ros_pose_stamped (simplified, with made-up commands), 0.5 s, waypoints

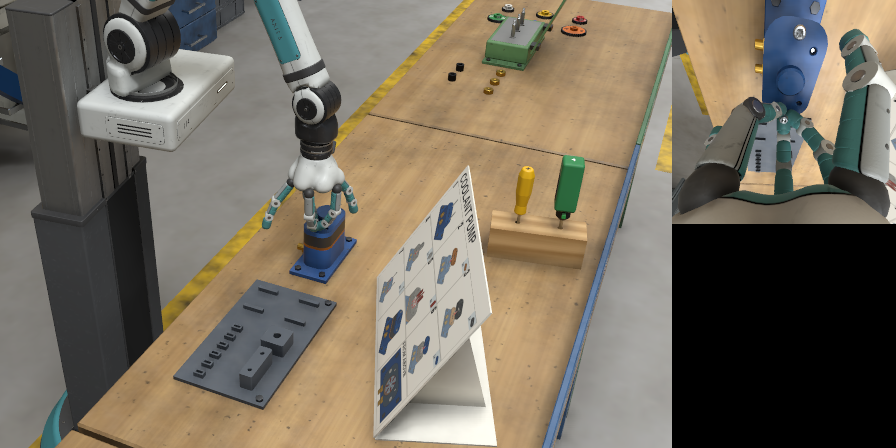R 451 -105 110, 2 -3 -100, 60 -80 4, 1, tips 0 -9 145, 89 -29 145, 5 6 145, -5 6 145, -89 -29 145. Base. Camera 853 -1444 1020, -22 81 -55, 96 28 3
pose: {position: {x: 0.4515, y: -0.1054, z: 0.1103}, orientation: {x: 0.948, y: 0.318, z: 0.003, w: 0.018}}
gripper: {position: 0.0007}
thumb: {thumb_x: 0.0000, thumb_y: -0.0087, thumb_z: 0.1450}
index: {index_x: 0.0894, index_y: -0.0290, index_z: 0.1448}
middle: {middle_x: 0.0051, middle_y: 0.0063, middle_z: 0.1447}
ring: {ring_x: -0.0053, ring_y: 0.0064, ring_z: 0.1451}
little: {little_x: -0.0894, little_y: -0.0294, little_z: 0.1448}
base: {forward: 0.0000, left: 0.0000, turn_left: 0.000}

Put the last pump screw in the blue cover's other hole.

pose: {position: {x: 0.4515, y: -0.1054, z: 0.1123}, orientation: {x: 0.948, y: 0.319, z: 0.004, w: 0.015}}
gripper: {position: 0.0024}
thumb: {thumb_x: 0.0000, thumb_y: -0.0097, thumb_z: 0.1450}
index: {index_x: 0.0891, index_y: -0.0289, index_z: 0.1449}
middle: {middle_x: 0.0052, middle_y: 0.0064, middle_z: 0.1441}
ring: {ring_x: -0.0051, ring_y: 0.0069, ring_z: 0.1453}
little: {little_x: -0.0890, little_y: -0.0293, little_z: 0.1450}
